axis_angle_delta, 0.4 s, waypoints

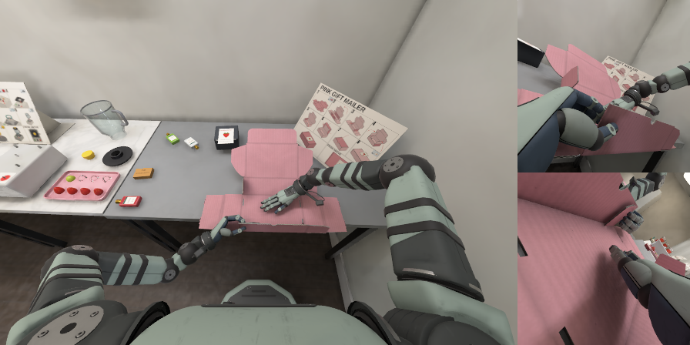R 465 -96 776, -3 17 -99, -29 94 17, 25, tips 46 87 63, 23 120 79, 4 129 85, -15 121 83. L 352 54 848, -4 -100 -7, -98 6 -21, 2, tips 15 -35 102, 17 -49 103, 3 -48 102, -10 -50 102. Base. Head 0 52. Camera 125 2 1453, 62 0 -79, 0 -100 0

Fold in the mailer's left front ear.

right position: -0.3 -0.2 -1.4; rotation: -1.00 0.00 -0.07 4.6; gripper: 1.0; thumb: 0.1 0.0 0.0; index: 0.0 0.1 0.2; middle: -0.1 -2.8 2.1; ring: 0.0 0.1 -0.3
left position: -0.1 -0.7 -0.1; rotation: 0.05 0.62 -0.78 0.5; gripper: 0.0; thumb: -0.1 -0.5 -0.2; index: 0.0 0.4 -0.1; middle: 0.0 0.1 0.1; ring: 0.0 0.2 0.0
base: 0.0 0.0 0.0
